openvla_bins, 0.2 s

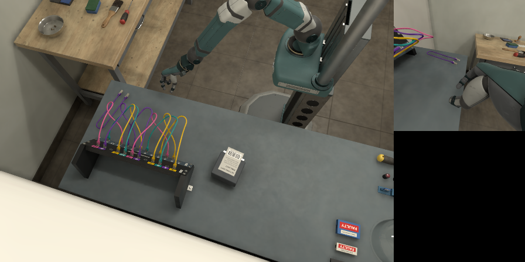R -144 -207 1339, -15 79 60, -88 -39 29, 13, tips 15 27 125, 15 67 125, 7 43 74. Base. Camera 2090, -5 -38 -93

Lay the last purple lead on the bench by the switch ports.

127 127 132 130 129 128 35 128 128 128 128 128 128 128 128 128 128 128 128
